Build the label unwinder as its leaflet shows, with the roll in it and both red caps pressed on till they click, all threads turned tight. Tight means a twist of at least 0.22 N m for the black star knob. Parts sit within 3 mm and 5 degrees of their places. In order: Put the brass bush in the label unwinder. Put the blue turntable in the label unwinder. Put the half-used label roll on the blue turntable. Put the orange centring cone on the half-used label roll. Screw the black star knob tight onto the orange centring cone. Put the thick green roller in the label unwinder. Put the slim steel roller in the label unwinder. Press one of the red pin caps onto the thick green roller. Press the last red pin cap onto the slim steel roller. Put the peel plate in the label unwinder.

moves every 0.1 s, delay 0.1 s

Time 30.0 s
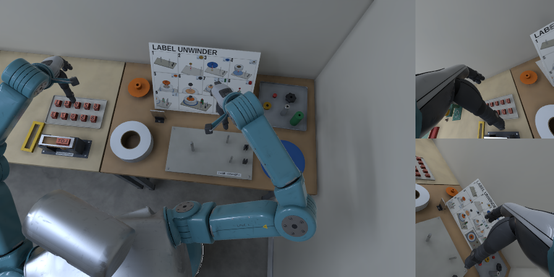C571 R508681339500600500471500596096t515488623i521606624m504606625e552661260 L393676359500600500529500404096t515512623i521394624m504394625e356661287

hold
R500498499 L500498499
R500492499e504499504 L500492499e503500502
R500485499e506495507 L501484498e506496502
R501479499e505488505 L501478499501500500500e509490500
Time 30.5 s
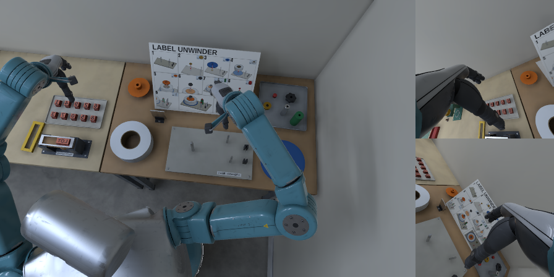C571 R508677339500600500471500596096t515488623i521606624m504606625e553660262 L393672358500600500529500404096t515512623i521394624m504394625e357660288

R501475498e502483504 L501474499e512486499
R500476499501500500500e502481502 L500476500e512485498
R500478501e502480501 L500478500e510483497
R500479500e501479501 L500479500e509483497
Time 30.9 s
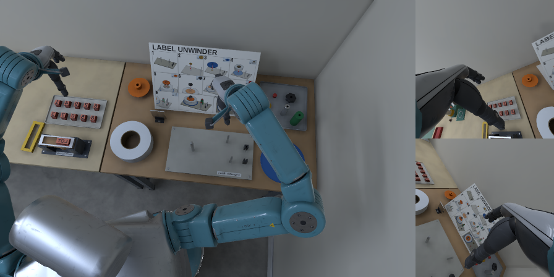C571 R508668339500600501471499596096t515488623i521606624m504606625e553654263 L393663358500600501529501404096t515512623i521394624m504394625e361655287

R500479500e501479501 L500479500e509483497
R500480500e501478500 L500480500e508482497
R500479501e500477500 L499479501e508480496
R500479501e500478501 L500480501e509481496
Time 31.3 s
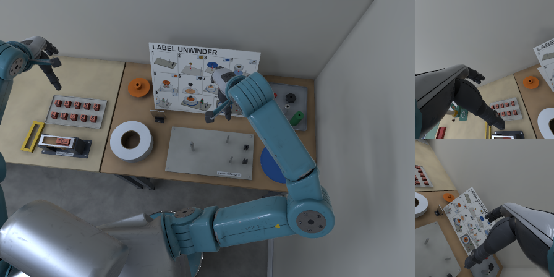C571 R508659339500600501471499596096t515488623i521606624m504606625e554645263 L393654358500600501529501404096t515512623i521394624m504394625e364648285

R500481501e500479501 L500482501e508483497
R500481501e500479501 L500481501e508483497
R499481500e500479501 L500481501e509483497
R499482500499500500500e501480501 L500482500e509483497
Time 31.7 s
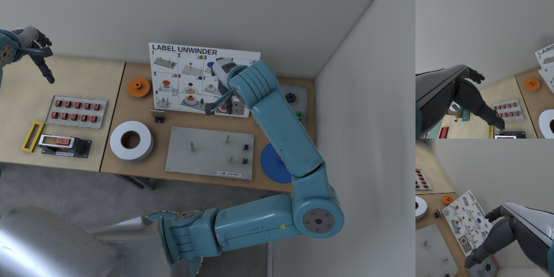C571 R508650339500600501471499596096t515488623i521606624m504606625e554633263 L393644359500600501529501404096t515512623i521394624m504394625e369638284

R500486501e502483502 L499487501e506487499
R500492502e503490502 L500494501499500500500e504494501
R500498501 L500499501e503499501
hold
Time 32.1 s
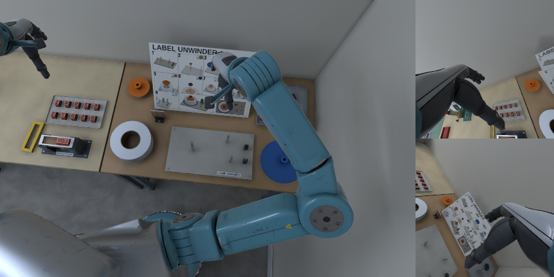C571 R508646339500600500471500596096t515488623i521606624m504606625e554628264 L393641359500600500529500404096t515512623i521394624m504394625e371634283

R500500500
hold
hold
L500499500 B502499496
